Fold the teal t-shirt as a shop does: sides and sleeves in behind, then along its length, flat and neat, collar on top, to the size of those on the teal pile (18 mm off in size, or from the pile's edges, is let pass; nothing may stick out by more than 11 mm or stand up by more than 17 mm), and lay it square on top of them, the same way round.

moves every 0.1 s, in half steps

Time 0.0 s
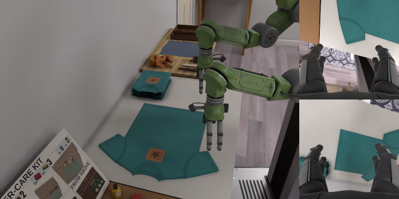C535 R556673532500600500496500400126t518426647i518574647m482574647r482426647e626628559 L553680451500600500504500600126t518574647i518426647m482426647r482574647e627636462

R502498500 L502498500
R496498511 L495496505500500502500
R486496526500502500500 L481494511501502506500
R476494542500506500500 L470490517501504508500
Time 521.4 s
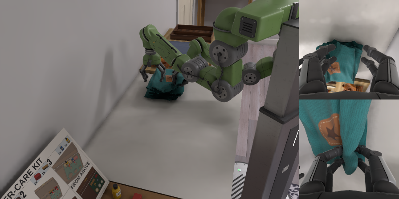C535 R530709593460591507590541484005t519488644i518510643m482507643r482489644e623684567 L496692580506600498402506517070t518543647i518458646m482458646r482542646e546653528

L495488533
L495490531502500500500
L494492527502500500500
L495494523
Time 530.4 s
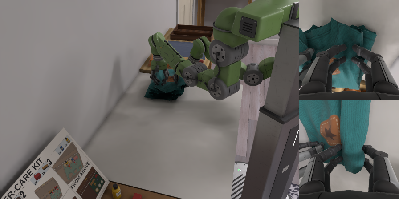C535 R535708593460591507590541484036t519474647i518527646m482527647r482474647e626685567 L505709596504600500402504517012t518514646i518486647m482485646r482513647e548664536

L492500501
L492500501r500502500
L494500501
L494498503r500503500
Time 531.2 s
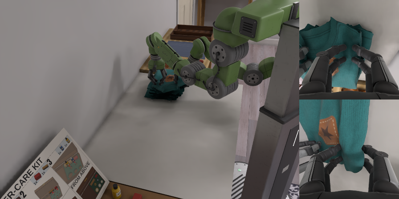C535 R535708593460591507590541484036t519474647i518527646m482527647r482474647e626685567 L502709597504600500402504517012t518514646i518486647m482485646r482514646e545663538

hold
hold
hold
Lt500502501
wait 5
Rt500498500i500501500m500501500r500498500 L501494496501500506500
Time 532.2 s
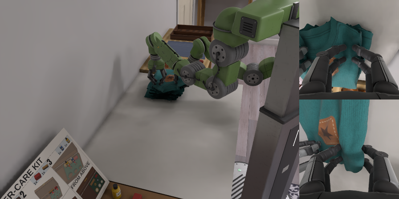C535 R535708593460591507590541484036t519474647i518527646m482527647r482474647e626685567 L502709597503600500402503517013t518514647i518486647m482485646r482514646e545663538

R504500499500500502500t500497500i500502500m500502500r500497500 L501490494502498510500t500503500i500499500r500504501
Rt500496500i500503500m500503500r500496500 L501490494502498510500
R504498497t500498500i500502500r500498500 L502488498502500510500t500503500i500498500m500499500r500504501
R504496497t500497500i500504500m500505500r500497500 L502490500t500501500r500501500
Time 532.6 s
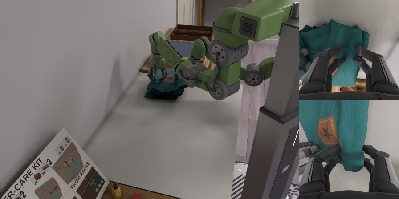C535 R535708593459591507590542484042t519471647i518529647m482529647r482471647e627685567 L501706596496600501401496517017t518517647i518485647m482485646r482518647e548665536

R504496499i500502500m500503500 L500492500t500501500i500497500m500497500
R504496499500500502500t500496500i500504500m500504500r500496500 L496494501499500496500i500498500
Rt500498500i500502500m500502500r500498500 L494494501498500490500t500502500i500497500m500496500r500501499
R504498499t500496500i500505500m500504500r500495500 L492494499498500490500t500503500i500497500r500502499
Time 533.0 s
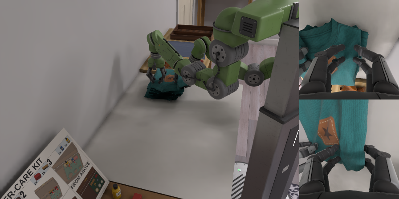C535 R536708593458591507589542484049t519467647i518532647m482533647r482468647e628685566 L500705597500600500401500517021t518519647i518482647m482482646r482518647e546663537

R506498499500500502500t500498500i500502500m500502500r500498500 L490494502499500492500t500502500
R506496499t500495500i500505500m500505500r500495500 L492496501499500494500t500503500i500497500m500497500r500504500
R506496499500500502500t500498500i500502500m500502500r500498500 L492498499499500496500i500497500m500497500
R506498497501500504500t500496500i500505500m500505500r500495500 L492500499499500496500t500503500i500497500m500497500r500503500
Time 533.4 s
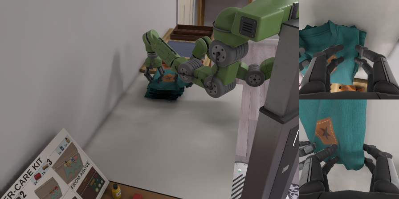C535 R536707592457590507589544485057t519463647i518536647m482536647r482464647e629685566 L498705597505600499401505517027t518522647i518478647m482479647r482522646e543660539

R506498497t500498500i500502500m500502500r500497500 L494502501499500494500m500497500r500502500
R506498499500500502500t500495500i500505500m500505500r500495500 L496504501498500490500t500502500i500498500r500502500
R506496499t500498500i500502500m500502500r500498500 L496508501498500488500
R506496499500500502500t500496500i500505500m500505500r500495500 L498508500498500490500
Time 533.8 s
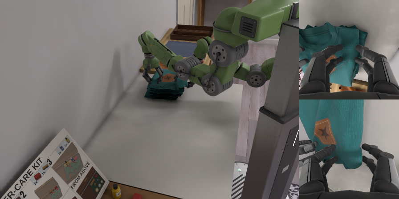C535 R537707592455589508588545485064t519460647i518540647m482540647r482460647e630686566 L496707597513599498402513516031t518523647i518476647m482476647r482523646e539658541

Rt500498500i500503500m500503500r500497500 L498506500499500494500
R506498497500500502500t500496500i500505500m500505500r500495500 L502506498499500496500
R508498497i500502500m500502500r500498500 L502506498
R506498499500500502500t500496500i500504500m500504500r500496500 L502504500
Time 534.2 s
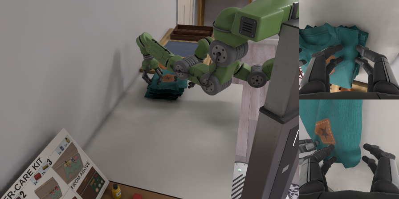C535 R538707592454589508587546485072t519456647i518544647m482544647r482456647e632687565 L496708597515599497403515516031t518524647i518476647m482476647r482523646e538657542

R504498499 L502504500
hold
R502498500 Lt500501500r500501501
hold
hold
Lr500501500
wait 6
Lr500502500
hold
hold
hold
hold
hold
Lr500500501
hold
hold
hold
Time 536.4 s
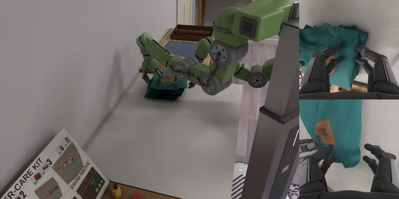C535 R538706592454588508587547485076t519454647i518546647m482546647r482454647e632687565 L496709597515599497403515516032t518524647i518476647m482476647r482524647e538658542

hold
Lt500500501r500501500
hold
hold
hold
hold
Lt500500499r500500499
hold
hold
Lr500501500
hold
hold
Lr500501501
hold
hold
hold
hold
hold
hold
hold
Lt500500501
hold
hold
hold
hold
hold
hold
Lt500500499
hold
Lt500501499
hold
hold
hold
hold
Lt500500501
hold
hold
hold
Lt500499500
hold
hold
hold
hold
hold
hold
hold
Lt500501500
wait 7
Lt501500499
hold
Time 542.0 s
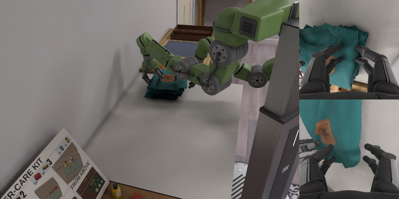C535 R538706592454588508587547485076t519454647i518546647m482546647r482454647e632687565 L496709597515599497403515516032t519524646i518476647m482476647r482524647e538658542

hold
R502496500t500496500i500504500m500504500r500496500 L504496499502500510500t500499500
R502492500t500490500i500510500m500510500r500490500 L506494499505502519500
R504490497 L508492497506502523500t499500501
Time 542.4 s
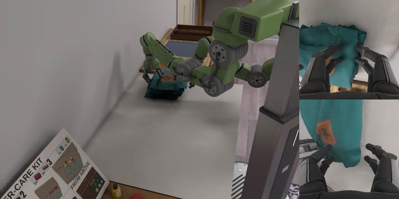C535 R538706592454588508587547485088t519447647i518552647m482552647r482448647e632687565 L496708597506600500402506518031t519524646i518476647m482476647r482524647e541661540

R504490497502500498500 L506490497504500524500
R504490499 L504492499503500520500
R502490500500500498500 L502494500503500518500
R502488502 L500496500502500514500
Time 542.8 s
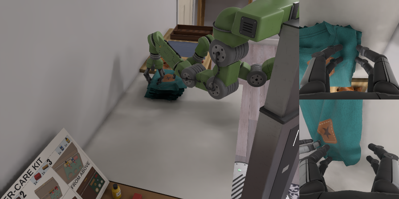C535 R539704592455589508588545485096t519444647i518556647m482556647r482444647e631686566 L496707597491600502402490517032t518524647i518476647m482476647r482524647e546666537

R502486502500500498500 L500496500502500510500
R502488500 L500496500501500508500
R502486500500500498500 L498498500501500508500
R502484500499500496500 L496498499501500506500
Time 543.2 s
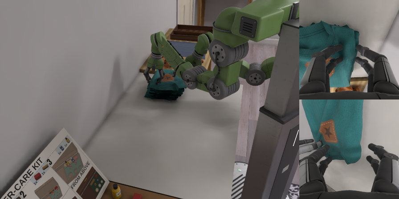C535 R539701592457590508589544485096t519444647i518556647m482556647r482444647e629684566 L495707597485599503403484517032t518524647i518476647m482476647r482524647e548668536

R502484502 L498496500501500504500
R502484502500500498500 L498496500501500504500
R502484502499500496500 L496498501
R502482502 L498498498500500502500
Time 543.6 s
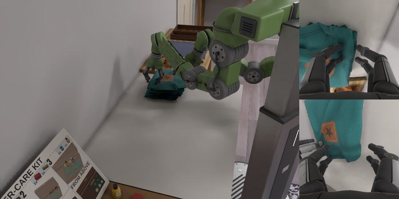C535 R539697593459591507590542484096t519444647i518556647m482556647r482444647e627682567 L494706598483598503403482517032t518524647i518476647m482476647r482524647e548668536

R503480504499500496500 L498496498i500499500m500499500
R500480510499500494500 L500494500500500502500
R496478517499500492500 L500490500
R495476521499500492500 L500486500
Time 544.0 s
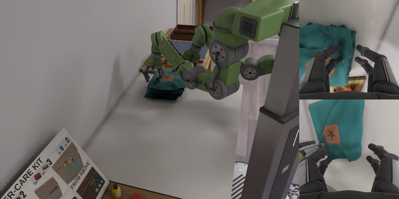C535 R538693596464593507592537484096t519444647i518556647m482556647r482444647e623677569 L494705598482598503403481517033t518524647i518475647m482475647r482524647e548668536

R492474528499500492500 L500484498
R489474534499500492500 L502482498
R489476536499500492500 L502482500t500503500i500498500m500498500r500502500
R487476536499500494500 L502486498500500498500t500508500i500492500m500493500r500508500
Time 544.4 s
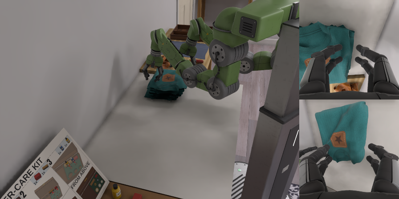C535 R536688603469595505594531484096t519444647i518556647m482556647r482444647e616670574 L493701598482598503403482517035t518526647i518474647m482474647r482525647e548666537

R486476539499500494500 L501486496499500496500t500513500i500487500m500487500r500513500
R485480537499500494500 L503486493499500496500t500516500i500483500m500483500r500517500
R487482534501500494500 L503484491499500496500t500518500i500482500m500482500r500519500
R488486530501500492500 L505484491499500496500t500514500i500485500m500486500r500515500
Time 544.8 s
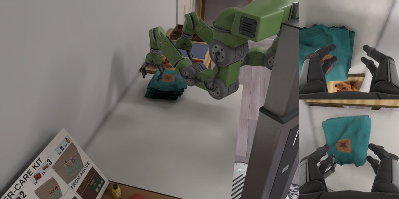C535 R532684611475597505595526484096t519444647i518556647m482556647r482444647e609663579 L494699596485599503403485517073t518545647i518456647m482456647r482544647e547664537

R488488526499500494500 L506482489499500496500
R487490524499500494500 L506480489499500496500
R487492522499500494500 L508480489499500494500
R487492522499500496500 L510480488499500494500m500499500
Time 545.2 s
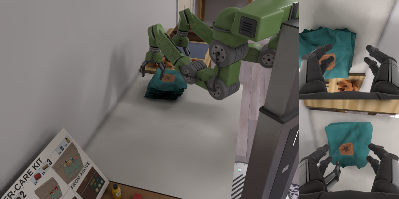C535 R529683617480598503597520484096t519444647i518556647m482556647r482444647e604656583 L495695594489599503402488517085t518550647i518450647m482450647r482550647e547661536

R487492520499500496500 L510480486499500496500
R489494518499500496500 L512478484497500496500
R489494518501500496500 L516478483497500496500
R491494518501500496500 L518478483499500496500
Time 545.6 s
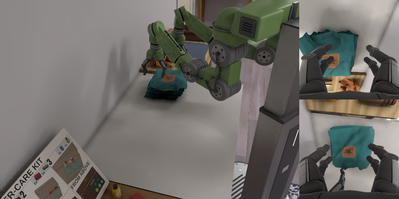C535 R526682621484599503597516484096t519444647i518556647m482556647r482444647e599652586 L497690591491600502402491518085t518550647i518450647m482450647r482550647e547657534

R492494515499500496500 L518480483
R492496515 L520480483499500496500
R490496514500500498500 L520482483
R492496511 L518484483497500496500
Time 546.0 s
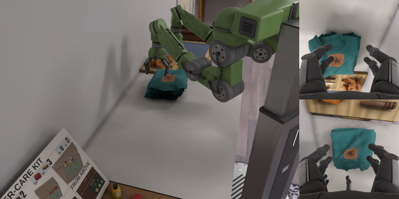C535 R523681624487599502598514484096t519444647i518556647m482556647r482444647e595648589 L501686587493600502402493517085t518550647i518450647m482450647r482550647e550653531

R493496509500500498500 L516486487e501494496
L511492490e500502498
R502498502 L506496497e498500500
hold
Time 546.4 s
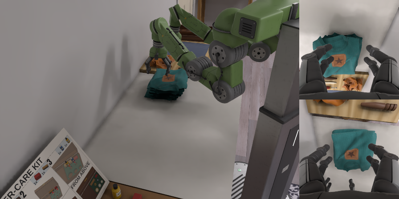C535 R522681626487599502598513484096t519444647i518556647m482556647r482444647e594646590 L503685586494600501402494518085t518550647i518450647m482450647r482550647e551653530

L504498499
hold
hold
R502506498500500498500t500501500m500500499r500501500
R500514498
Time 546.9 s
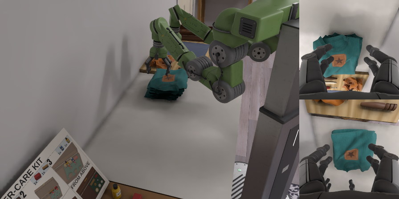C535 R522682626488599502598512484095t519444647i518556647m482556647r482444647e594646590 L503685586495600501402495518085t518550647i518450647m482450647r482550647e551652530

R500520498500500498500
R500522498499500496500
R502526498
R502528498499502496500
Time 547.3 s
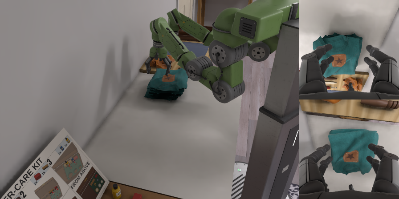C535 R522688625491600501598509483095t519445647i518556647m482556646r482445647e593648590 L503685586495600501402495518085t518550647i518450647m482450647r482550647e551652530

R502530498499502496500
R500528498499500496500
R500530498499500494500
R500530500499500494500
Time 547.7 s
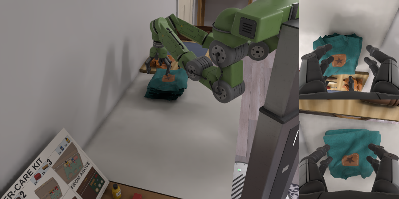C535 R521695625496600501598504483095t519445647i518556647m482556646r482445647e591649590 L503685586495600501402495518085t518550647i518450647m482450647r482550647e551652530

R500528500501500496500
R502526498499500496500
R502524498500500498500
R502524500
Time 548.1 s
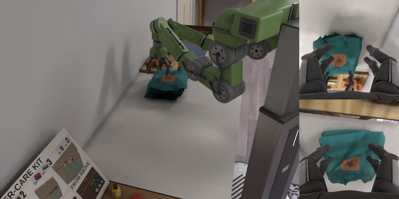C535 R521701625498600501598502483095t519445647i518556647m482556646r482445647e590650590 L503685586495600501402495518085t518550647i518450647m482450647r482550647e551652530

R502522500500500500500
R502518498500500498500
R502518498
R502516498
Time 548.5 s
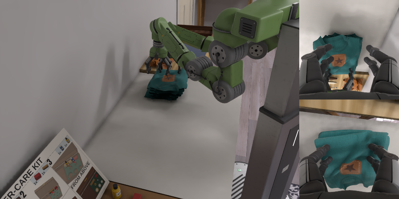C535 R520706625500600500599500483095t519445647i518556647m482556646r482445647e590652590 L503685586495600501402495518085t518550647i518450647m482450647r482550647e551652530

R502514500500500500500
R502510500
R504508499500500498500
R502506500
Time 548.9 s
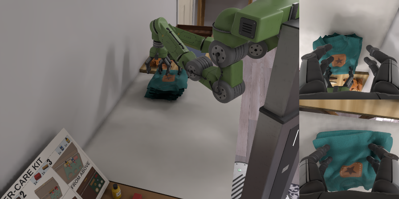C535 R520708625501600500598499483095t519445647i518556647m482556646r482445647e589652590 L503685586495600501402495518085t518550647i518450647m482450647r482550647e551652530

hold
Ri500499500
Rm500499501
hold
R504500499r500500499
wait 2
Rt499499499
hold
R502498500m500499500
